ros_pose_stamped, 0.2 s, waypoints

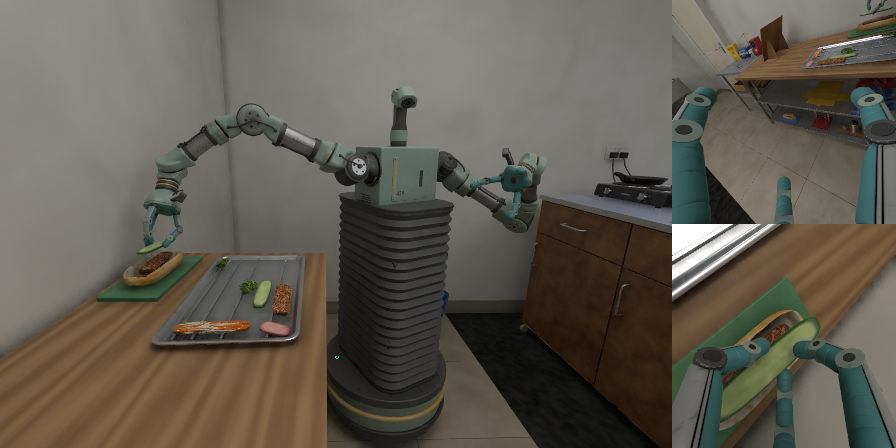R 34 -844 119, 47 -28 -83, -10 -96 27, 32, tips 0 -26 147, 17 10 144, -22 14 147. L 420 71 255, 24 -93 -27, -95 -28 12, 142, tips 0 82 147, 71 -41 147, -71 -41 147. Base. Camera 1026 -805 389, -85 46 -24, 47 88 1
right_pose: {position: {x: 0.0337, y: -0.8439, z: 0.1188}, orientation: {x: 0.958, y: -0.013, z: 0.249, w: 0.143}}
right_gripper: {position: 0.0316}
right_thumb: {thumb_x: 0.0000, thumb_y: -0.0255, thumb_z: 0.1467}
right_index: {index_x: 0.0172, index_y: 0.0097, index_z: 0.1444}
right_middle: {middle_x: -0.0223, middle_y: 0.0138, middle_z: 0.1472}
left_pose: {position: {x: 0.4202, y: 0.0709, z: 0.2554}, orientation: {x: 0.658, y: -0.449, z: 0.453, w: 0.400}}
left_gripper: {position: 0.1421}
left_thumb: {thumb_x: 0.0000, thumb_y: 0.0820, thumb_z: 0.1466}
left_index: {index_x: 0.0711, index_y: -0.0410, index_z: 0.1465}
left_middle: {middle_x: -0.0711, middle_y: -0.0410, middle_z: 0.1465}
base: {forward: 0.0000, left: 0.0000, turn_left: 0.000}

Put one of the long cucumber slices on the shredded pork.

right_pose: {position: {x: 0.0174, y: -0.8569, z: 0.0871}, orientation: {x: 0.957, y: 0.032, z: 0.254, w: 0.135}}
right_gripper: {position: 0.0171}
right_thumb: {thumb_x: 0.0000, thumb_y: -0.0206, thumb_z: 0.1451}
right_index: {index_x: 0.0171, index_y: 0.0096, index_z: 0.1445}
right_middle: {middle_x: -0.0179, middle_y: 0.0074, middle_z: 0.1452}
left_pose: {position: {x: 0.4201, y: 0.0707, z: 0.2555}, orientation: {x: 0.658, y: -0.449, z: 0.454, w: 0.399}}
base: {forward: 0.0001, left: -0.0001, turn_left: 0.000}
